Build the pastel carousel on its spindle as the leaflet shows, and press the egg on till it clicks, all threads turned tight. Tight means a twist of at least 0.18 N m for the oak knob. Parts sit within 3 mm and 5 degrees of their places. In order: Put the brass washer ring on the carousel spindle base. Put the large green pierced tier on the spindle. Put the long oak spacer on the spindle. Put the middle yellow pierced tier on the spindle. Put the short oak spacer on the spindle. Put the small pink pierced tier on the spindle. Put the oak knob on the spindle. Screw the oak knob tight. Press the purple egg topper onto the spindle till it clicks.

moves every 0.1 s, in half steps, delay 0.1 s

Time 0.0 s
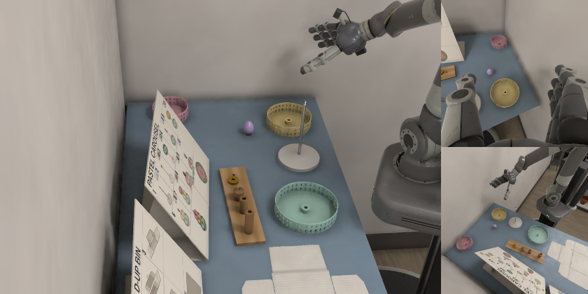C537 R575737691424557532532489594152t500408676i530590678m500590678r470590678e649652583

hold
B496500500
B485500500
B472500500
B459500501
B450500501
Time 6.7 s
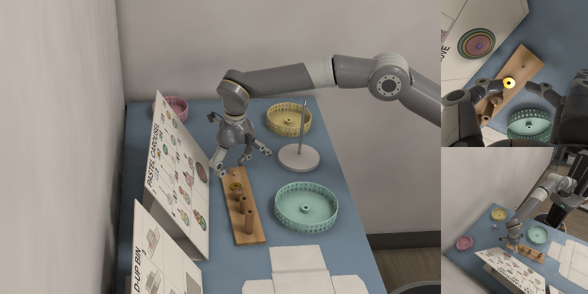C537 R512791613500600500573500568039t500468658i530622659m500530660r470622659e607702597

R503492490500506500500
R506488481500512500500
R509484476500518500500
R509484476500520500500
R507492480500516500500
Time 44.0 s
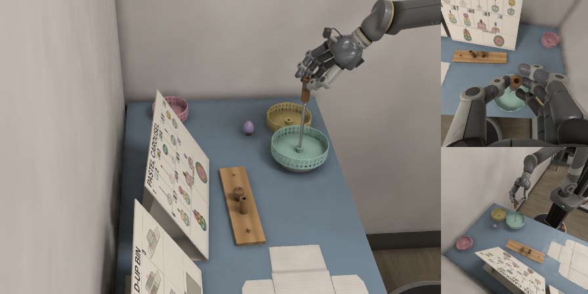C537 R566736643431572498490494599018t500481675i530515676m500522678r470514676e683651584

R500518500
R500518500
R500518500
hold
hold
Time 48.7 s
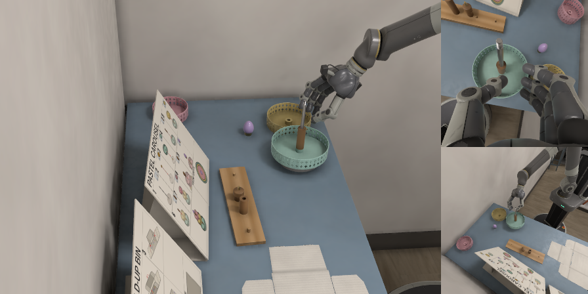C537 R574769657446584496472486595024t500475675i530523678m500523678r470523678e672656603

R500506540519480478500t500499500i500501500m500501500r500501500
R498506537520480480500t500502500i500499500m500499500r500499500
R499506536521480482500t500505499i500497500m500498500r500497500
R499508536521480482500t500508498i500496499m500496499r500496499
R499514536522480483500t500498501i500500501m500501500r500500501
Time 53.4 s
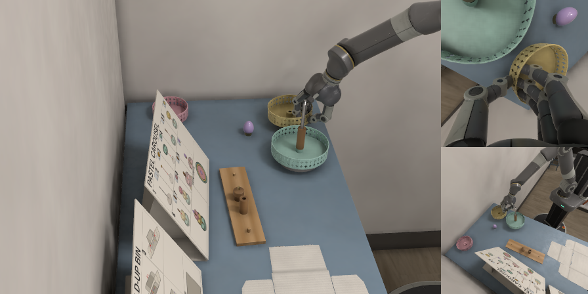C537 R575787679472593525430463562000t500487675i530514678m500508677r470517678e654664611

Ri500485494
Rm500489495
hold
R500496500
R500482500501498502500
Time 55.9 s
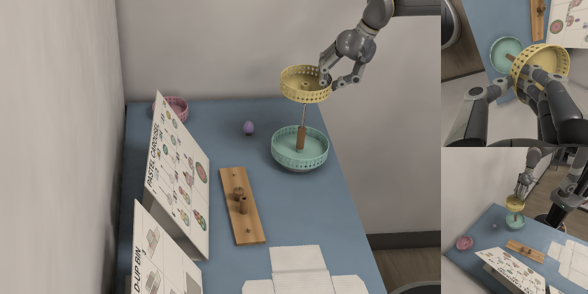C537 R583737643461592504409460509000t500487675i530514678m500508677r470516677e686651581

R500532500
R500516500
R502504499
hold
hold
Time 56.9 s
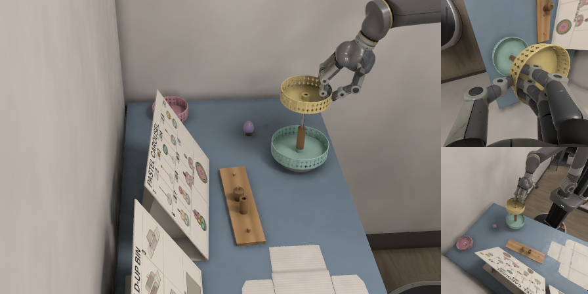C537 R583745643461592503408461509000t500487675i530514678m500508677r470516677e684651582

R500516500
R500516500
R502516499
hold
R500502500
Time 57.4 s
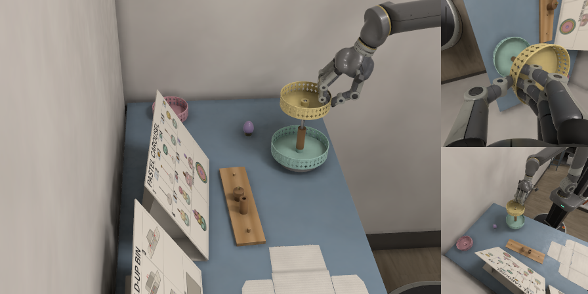C537 R583749643461592503408461509000t500487675i530514678m500508677r470516677e683651584

R500498500
hold
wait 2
R498500501502500499500
R498502501500500497500
R497508500t500521490i500484493
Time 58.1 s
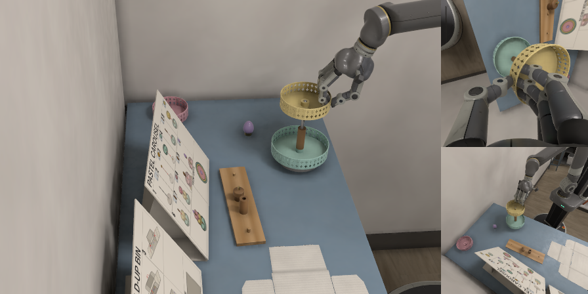C537 R583749643462593504408462509000t500487675i530514678m500508677r470516677e683651584

R499516498499500498500
R500532500
R500546500
R500554500
R500554500
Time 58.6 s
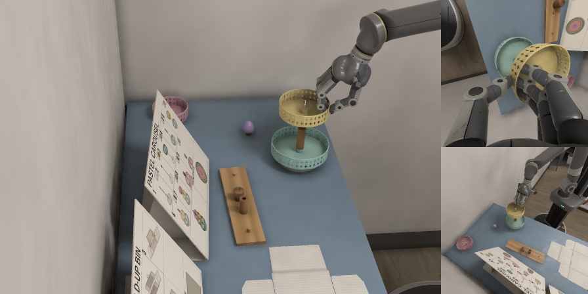C537 R583758643464593503407464509000t500487675i530514677m500507677r470516677e679652588

R500546500
R500534500
R500522500
R500514500
R500508500
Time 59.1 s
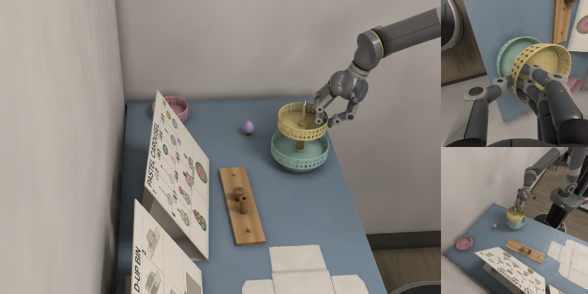C537 R583768643464593503407464509000t500486675i530514677m500507677r470516677e676653591

hold
hold
R500500500500500500500t500516493i500488495m500492496r500490496
Rt500506498i500496499m500497499r500497499
Rt500499500i500501500m500501500r500501500
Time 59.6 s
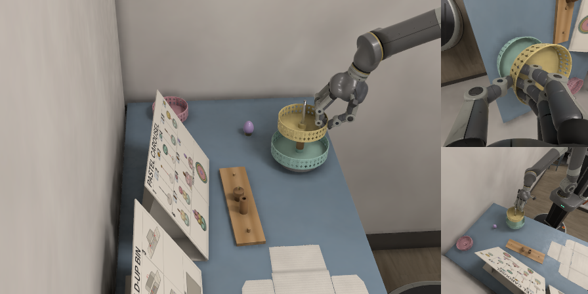C537 R583769643464593503407464509000t500486675i530514677m500507677r470516678e676653591

Rt500498500i500502500m500502500r500502500
Rt500497500i500503500m500503500r500503500
Rt500496500i500504500m500504500r500504500
Rt500492500i500507500m500512500r500508500
Rt500492500i500505500m500511501r500506500
Rt500494500m500509501r500501500
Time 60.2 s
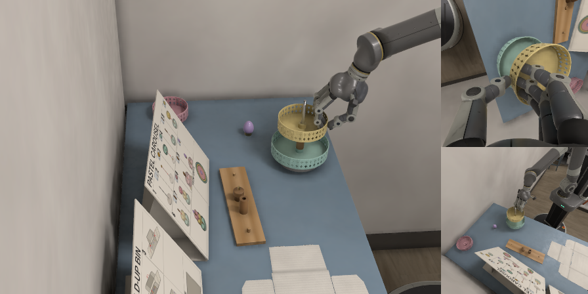C537 R583769643464593503407463509013t500479675i530520678m500516677r470523678e676653591

hold
R500496500i500501500
R500480500
R500462500m500501500
R499446498499502498500
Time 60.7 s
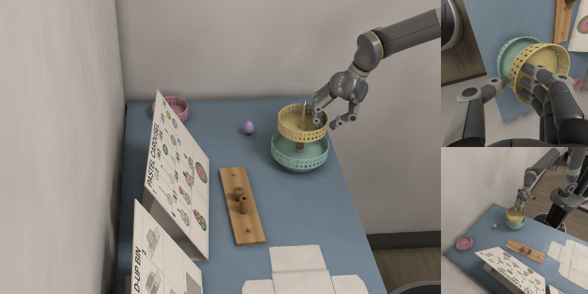C537 R583766643463593503407463509023t500475676i530522678m500522678r470523678e677652589

R496434495499506498500t500495500i500505500m500505500r500505500
R488422484493512498500m500505500
R477414470489518498500
R466414455486522498500
R459420446485526496500m500501500
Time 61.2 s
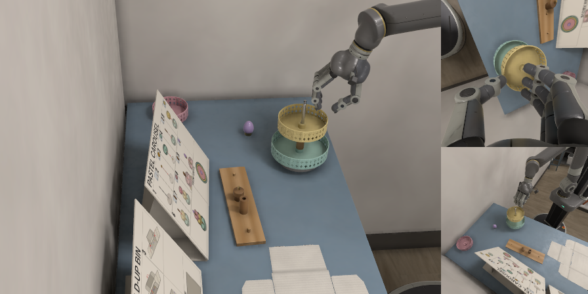C537 R579745638465594502409465522032t500471676i530527678m500527678r470527678e682651584

R456436441483528498500
R453450438483528500500
R453464438483528500500
R454476439481530502500
R455488444482530503500
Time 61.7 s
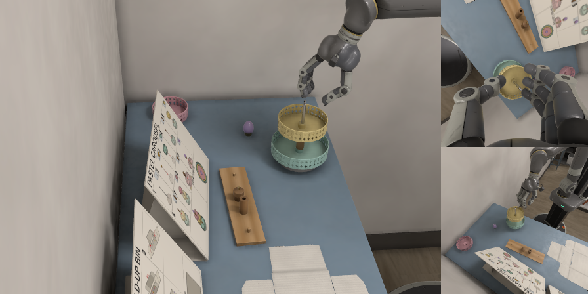C537 R567730621466594496419472551034t500470676i530527678m500527678r470527678e679651583

R456498445484528505500
R458506447483528508500
R462514449483530508500
R464520452484530509500
R462526453486530511500
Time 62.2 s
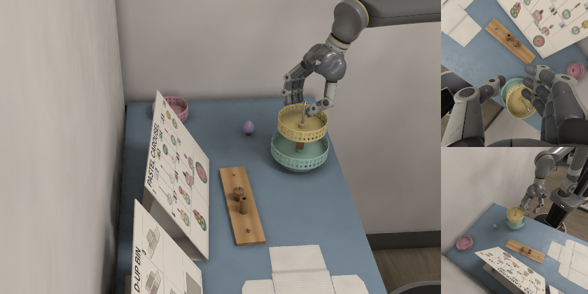C537 R555732606460591492438479576034t500470676i530527678m500527678r470527678e676652584

R464532455486530511500
R465536456487528512500
R466542458488528514500
R466548461490530513500
R464556462490530513500
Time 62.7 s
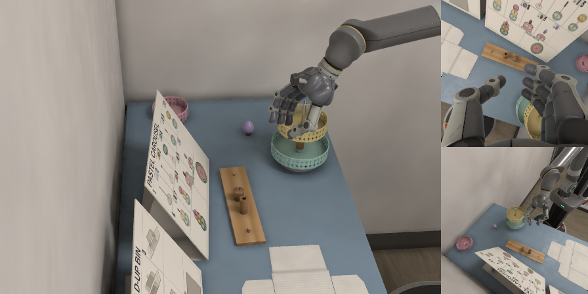C537 R545742593448585494464485592034t500470676i530527678m500527678r470527678e673652583

R464560462491530514500e472506509
R469558468492526513500e470508507
R474554475494520512500e468508497
R476552475496518511500
R480546480497516510500
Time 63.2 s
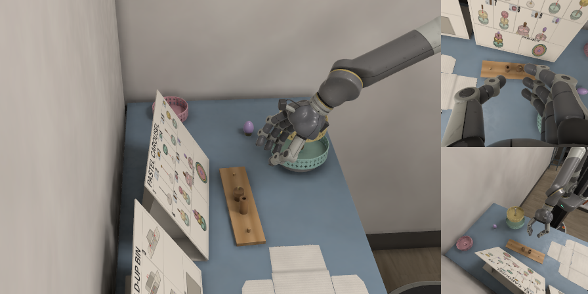C537 R535757584439579501489491599034t500470676i530527678m500527678r470527678e663655583

R483538488499512508500
R486536491498508507500
R486534491499508506500
R487534492499510506500
R486534491499510506500
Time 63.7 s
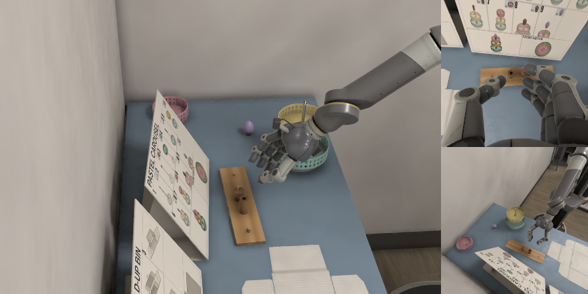C537 R530768581435575506500493600034t500470676i530527678m500527678r470527678e655657576

R485538494499508506500
R484540495499508506500
R483540498499510506500
R483538498499508506500
R486536501
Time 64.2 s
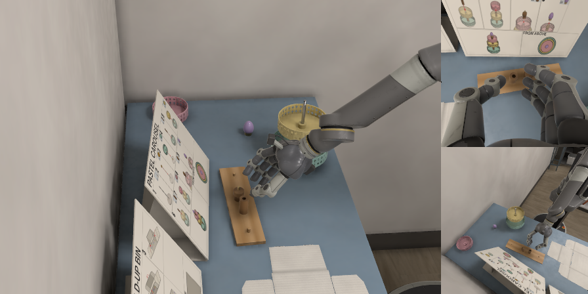C537 R526779579432572510509495599034t500470676i530527678m500527678r470527678e645663561

R490528503
R494512502
hold
hold
R501500502
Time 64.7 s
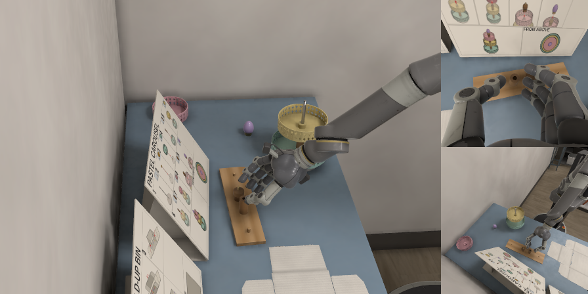C537 R524783579431572511510495599034t500470676i530527678m500527678r470527678e642666559

hold
R500502500
R496512501500502500500
R491524502
R487532500
R488534501
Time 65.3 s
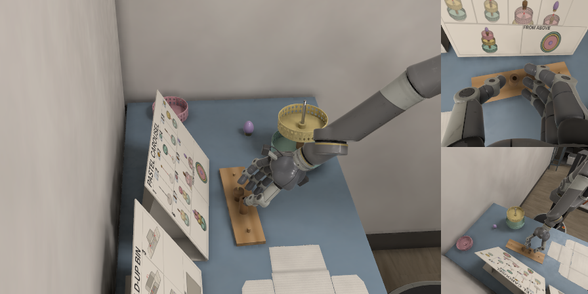C537 R523787579431572511511495599034t500470676i530527678m500527678r470527678e638669557

R488530501
R490524503
R494514502
hold
hold
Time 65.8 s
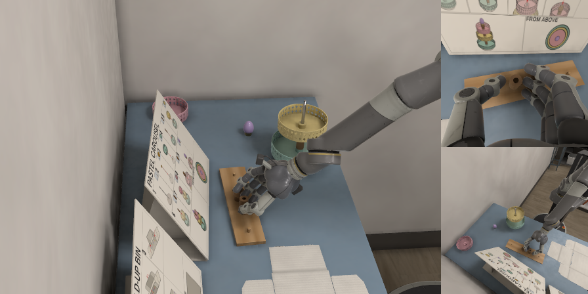C537 R520793580431572511511495599034t500470676i530527678m500527678r470527678e634672555

Rt500503500i500497500m500497500r500497500
Rt500511500i500490500m500490500r500490500
Rt500502500i500499500m500499500r500499500
Rt500501500i500498500m500498500r500499500
Rt500505500i500495500m500499500r500495500
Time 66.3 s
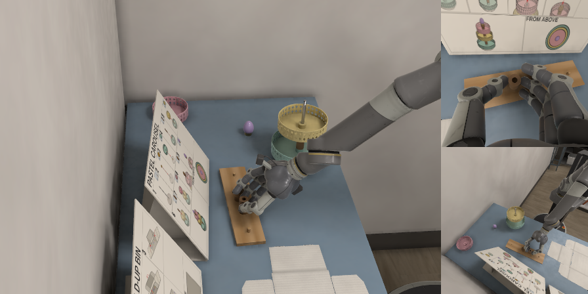C537 R520793580431572511511495599025t500475676i530523678m500523678r470523678e634672555

Rt500505500i500495500m500499500r500496500
Ri500495500r500495500
Rt500501500i500500499m500498500r500501500
Rt500503498i500499499m500495498r500499499
Rt500506497i500497499m500493498r500497499
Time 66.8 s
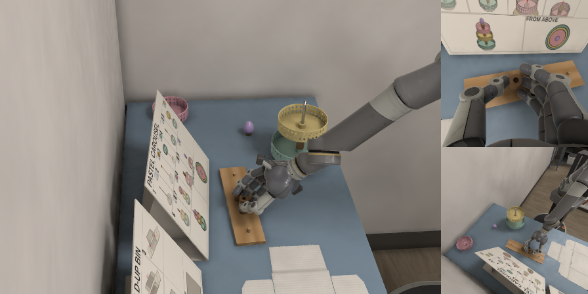C537 R520793580431572511511495599021t500478676i530518677m500523679r470519678e634672555

Rt500508497i500497499
R500488500i500497499m500493498r500497499
R500474500m500492498
R501464502i500498500r500498500
R501458502m500491497
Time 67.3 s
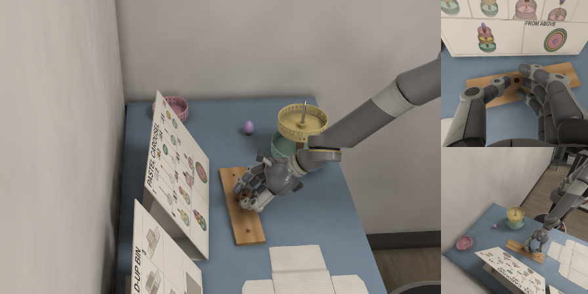C537 R520787580431572511511495599019t500481675i530515676m500523679r470515677e637670557

R499458498m500490497r500499500
R499462498
R500478500
hold
R500500500
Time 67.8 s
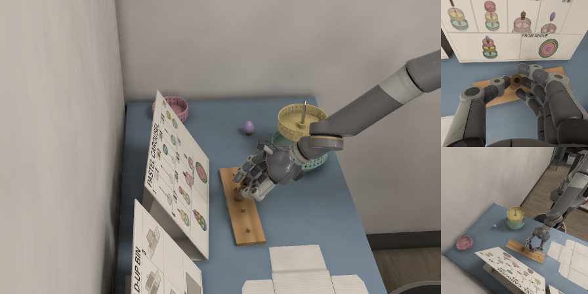C537 R520781580431572511511495599018t500481675i530514677m500523679r470515677e641666561

hold
R501498502
R504484505500502500500
R508468511
R519452526500504500500
R532440543502508499500
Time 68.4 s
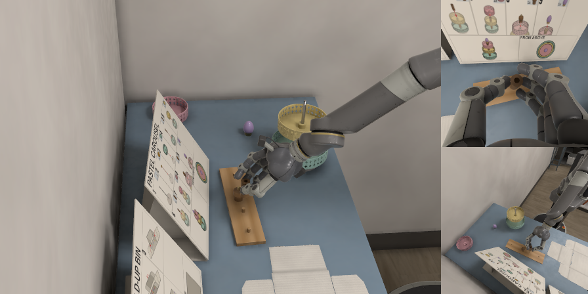C537 R522776581431572512512495599018t500481675i530514677m500523679r470514677e646663564

R542434556502510499500e560466537
R546434561500512500500
R546438568500514500500
R549440568502516499500
R550440570502518499500
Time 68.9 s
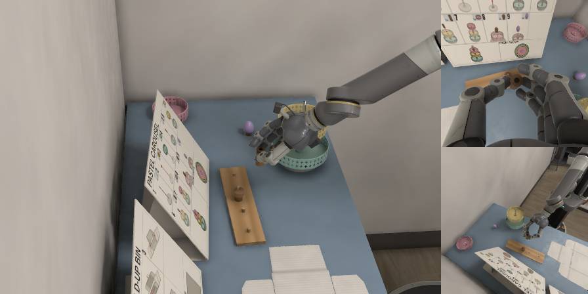C537 R533758598433571520523494597018t500481675i530514677m500523679r470515677e664654572

R550442570502518499500
R551446572502518499500
R552446573502518499500
R552448573502518496500
R552450576502516496500
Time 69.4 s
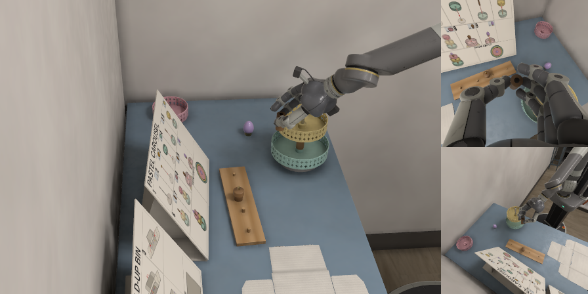C537 R550741620439572533540493591018t500481675i530514677m500523679r470515677e680651579

R552454576502514499500t500505499m500489497
R553458578502514499500
R550470570502510499500
R542484559502508499500
R527506540
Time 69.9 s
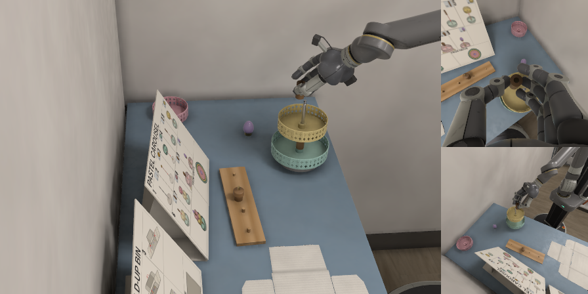C537 R562732638442572539549492587018t500480675i530514677m500522679r470515677e692651584

R513524520500504500500
R503532508
R501532502
R501520502
hold
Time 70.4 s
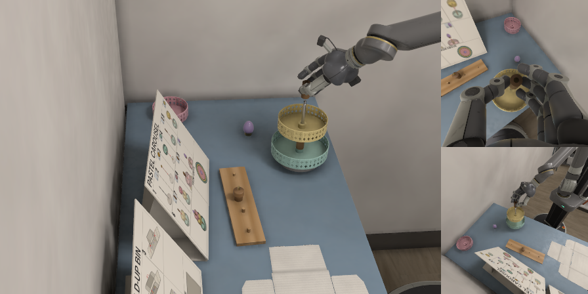C537 R565739642444572541551491586018t500480675i530514677m500522679r470515677e690651583

hold
hold
R502504499
R502508499498500501500
R501510502
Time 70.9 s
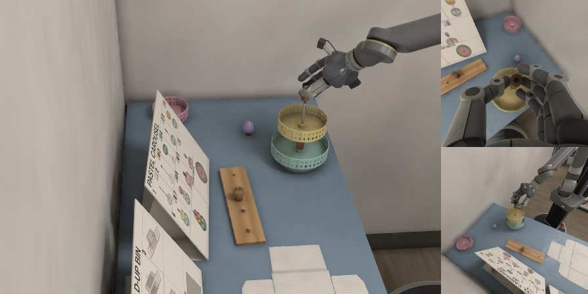C537 R566740642443572540551492586018t500480675i530514677m500522679r470515677e690651583

R501512502498500501500
R500516500
R500520500
R500522500
R500520500
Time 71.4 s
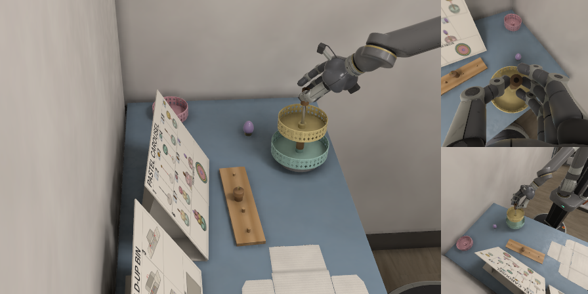C537 R565745643443572540551493586018t500480675i530514677m500522679r470515677e687651583

R500510500
hold
Rt500506498i500499500m500489496r500499500
hold
R500502500
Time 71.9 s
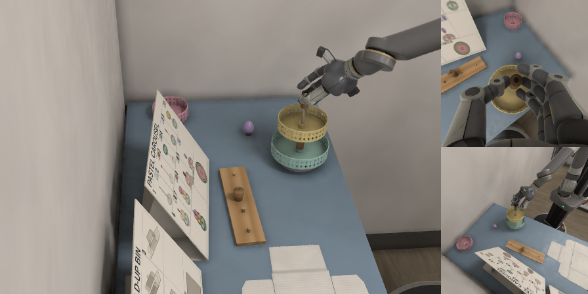C537 R565746643443572540551493586018t500480675i530513677m500522679r470514677e686651583

R500516500
R500532500
R500546500
R502552499
R500546500
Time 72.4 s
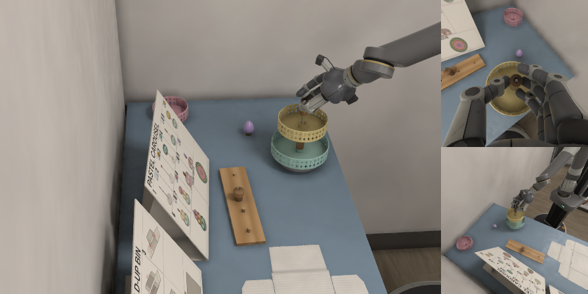C537 R566756643443572540551493586018t500480675i530513677m500522679r470514677e680651581

R500534500
R502524499
R502516499
R500508500
hold
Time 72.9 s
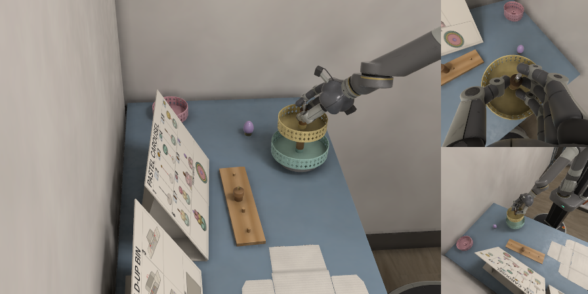C537 R566761643443572540551493586018t500480675i530513677m500522678r470514677e675652580

hold
Rt500505499m500491497
Rt500502500m500497499
Rt500499500i500501500m500501500r500501500
Rt500498500i500503500m500502500r500503500
Rt500496500i500504500m500503500r500504500
R500500500t500495500i500505500m500504500r500505500
Rt500492500i500511501m500506500r500510501
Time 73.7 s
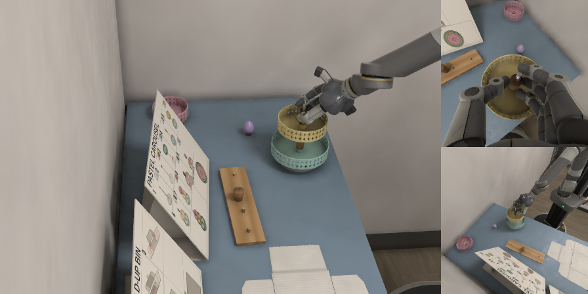C537 R566762643443572540551493586024t500478676i530516676m500525679r470516676e675652580

Ri500510501m500503499r500509501
Ri500508501m500500499r500508501
Ri500504501
R502498499m500499500
R510486493
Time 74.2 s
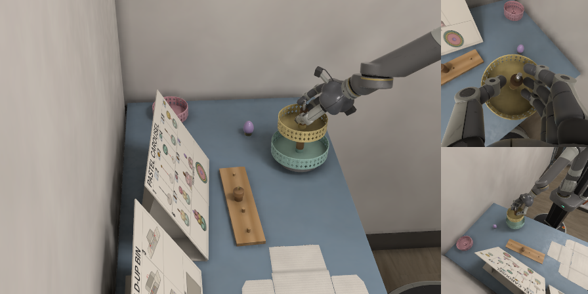C537 R566762642443572540551493586034t500471676i530526678m500528678r470527678e675652580

R519472488i500501500
R525458484499498498500
R527450480499496496500t500504500i500496500m500496500r500497500
R516444478500490493500m500495500r500496500
R499442476498486491500t500504500
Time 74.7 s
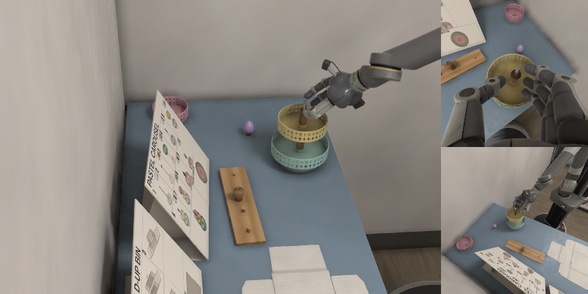C537 R571751638443573538548492587031t500472676i530526678m500526678r470526678e692651584

R485444476498482487500t500502500i500499500m500499500r500500501e526504525
R466446481498478484500i500499500m500499500r500500501
R449450486498476484500t500502500i500498500m500499500r500499500
R444460492500476483500t500499500i500499500m500501500r500499500
R446468498502474483500t500500501m500499500r500498500
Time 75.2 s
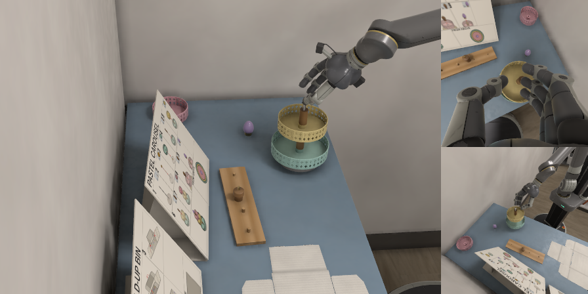C537 R563737633447581527530488595024t500475676i530522678m500523678r470524678e687651585

R448470507504474485500
R444474512504472485500m500499500r500499500
R445482516504472482500t500501500e399520466
R448488521507472482500
R453488528508472484500
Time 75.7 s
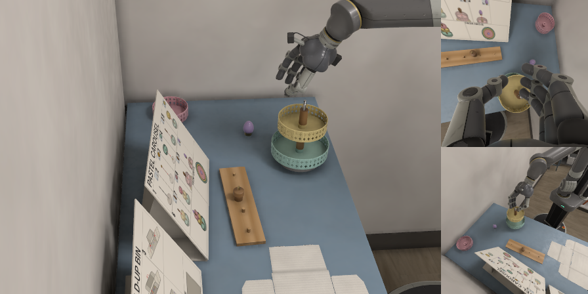C537 R548730635456588517502482598024t500475676i530522678m500522678r470523678e661655574

R455490526506470485500
R456492528508470484500
R458494534509472486500
R460496537510472487500
R461496542513472488500
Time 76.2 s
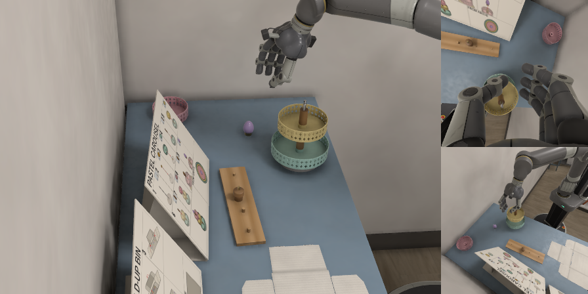C537 R536728643466593514472476593024t500475676i530522678m500522678r470523678e639665579

R463498548513474488500
R464500552513474488500
R464502562514472489500
R464502569516472491500
R469506576514474492500
